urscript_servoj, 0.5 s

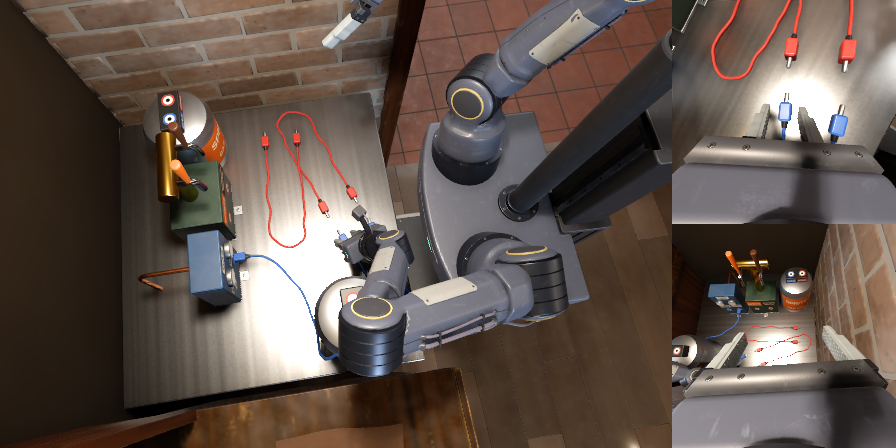R joints 44 -33 27 107 15 58 149, 370 -277 506, 67 6 -74, 9 -100 0, 110. L joints 2 65 20 132 21 -41 92, 361 -5 35, 39 -40 -83, -88 -42 -21, 40. Torso joints 580. Base. Camera 420 304 1142, -3 -30 -95, -99 13 -1
servoj([0.7615, -0.5682, 0.4658, 1.8718, 0.2658, 1.0092, 2.6050]) # right
rq_move(0) # right
servoj([0.0433, 1.1371, 0.3493, 2.2992, 0.3608, -0.7225, 1.5970]) # left
rq_move(163) # left
set_torso([0.580])
set_base([0.000, 0.000, 0.0000])

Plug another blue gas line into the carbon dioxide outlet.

servoj([0.0503, 1.1752, 0.3415, 2.2763, 0.3404, -0.7336, 1.5957]) # left
rq_move(255) # left
set_base([0.000, 0.000, 0.0001])
